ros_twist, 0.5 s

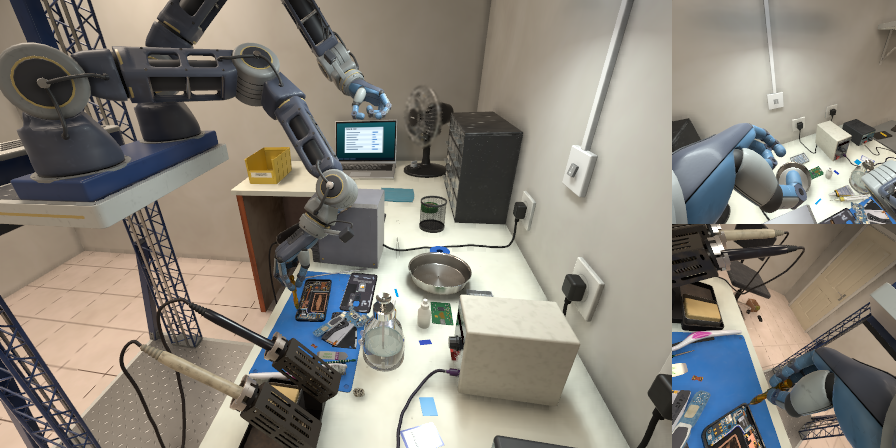R 590 -112 103, 0 -11 -99, -86 -50 6, 1, tips 13 33 103, 20 46 105, 4 48 105, -9 32 49. L 723 155 388, 0 -71 -71, -100 0 0, 14, tips 14 -21 91, 14 -58 92, 5 -36 62, -9 -34 55. Camera 813 -630 516, -21 87 -45, 98 20 -6

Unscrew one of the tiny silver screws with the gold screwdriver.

right_twist: {linear: {x: 0.000, y: 0.000, z: -0.007}, angular: {x: 0.00, y: 0.00, z: 0.00}}
right_gripper: {position: 0.000}
right_thumb: {thumb_x: 0.000, thumb_y: 0.000, thumb_z: 0.000}
right_index: {index_x: 0.000, index_y: 0.000, index_z: 0.000}
right_middle: {middle_x: 0.000, middle_y: 0.000, middle_z: 0.000}
right_ring: {ring_x: 0.000, ring_y: 0.000, ring_z: 0.000}
left_twist: {linear: {x: 0.000, y: 0.000, z: 0.000}, angular: {x: 0.00, y: 0.00, z: 0.00}}
left_gripper: {position: 0.014}
left_thumb: {thumb_x: 0.000, thumb_y: 0.000, thumb_z: 0.000}
left_index: {index_x: 0.000, index_y: 0.000, index_z: 0.000}
left_middle: {middle_x: 0.000, middle_y: 0.000, middle_z: 0.000}
left_ring: {ring_x: 0.000, ring_y: 0.000, ring_z: 0.000}
